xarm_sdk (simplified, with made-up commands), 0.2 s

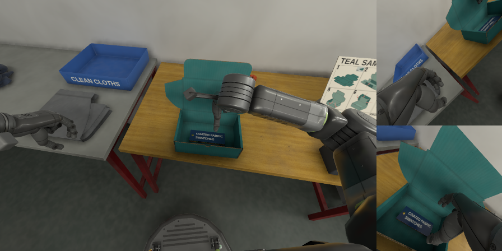R 453 -136 153, 0 -1 -100, 98 -20 0, 84, tips 15 -3 124, 23 96 125, 6 96 125, -10 41 65, -22 40 59. L 382 345 168, 0 0 -100, -90 43 0, 26, tips 15 -26 124, 24 -67 125, 6 -67 125, -10 -40 66, -22 -39 60. Base. Head -5 49. Camera 99 -3 571, 61 -6 -79, -8 -100 1
right.set_servo_cartesian([452.8, -135.9, 152.9, 179.9, 0.4, 78.3])
right.set_gripper_position(747)
right.move_thumb(15.0, -3.1, 124.4)
right.move_index(23.3, 96.3, 125.2)
right.move_middle(6.4, 96.2, 125.2)
right.move_ring(-9.5, 40.6, 65.4)
right.move_little(-21.6, 39.5, 58.8)
left.set_servo_cartesian([382.2, 345.4, 168.0, 180.0, -0.2, -115.2])
left.set_gripper_position(230)
left.move_thumb(14.9, -26.1, 124.2)
left.move_index(23.7, -67.5, 124.9)
left.move_middle(5.8, -66.7, 124.8)
left.move_ring(-10.0, -40.4, 66.3)
left.move_little(-21.5, -38.9, 59.8)
base.move(0.0, 0.0, 0.0)
head.move(-4.8, 48.8)

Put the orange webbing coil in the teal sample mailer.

right.set_servo_cartesian([440.1, -183.5, 164.2, 180.0, 0.3, 78.3])
right.set_gripper_position(749)
right.move_thumb(15.1, -3.5, 124.0)
right.move_index(23.3, 96.5, 125.2)
right.move_middle(6.4, 96.4, 125.2)
right.move_little(-21.5, 39.6, 59.0)
left.set_servo_cartesian([381.7, 343.8, 168.9, 180.0, -0.1, -115.3])
left.set_gripper_position(226)
left.move_thumb(14.5, -26.1, 123.7)
left.move_ring(-10.0, -39.7, 65.8)
left.move_little(-21.3, -38.8, 59.8)
base.move(0.0, -0.1, 0.0)
